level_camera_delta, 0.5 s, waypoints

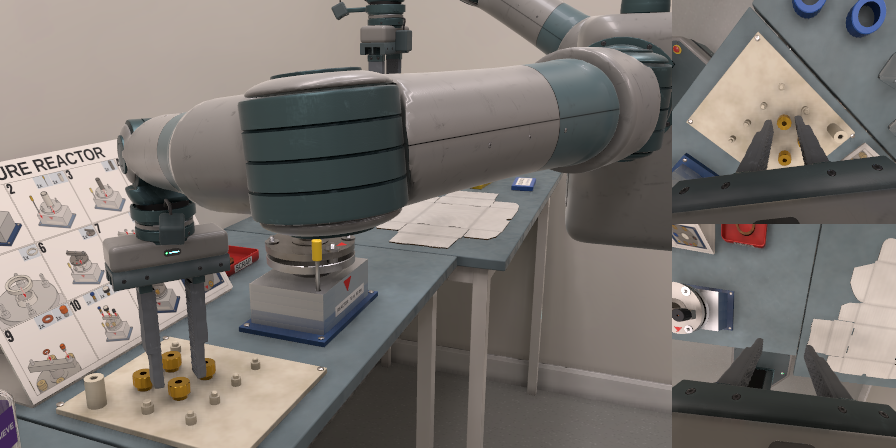R 88 145 1234, 0 100 0, 41 0 91, 70. L -192 370 710, 0 100 0, -88 0 -47, 38. Base. Camera 414, 0 27 96, 100 2 0

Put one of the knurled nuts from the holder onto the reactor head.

R500500501500501500500 L499520500500500500500 B500501500
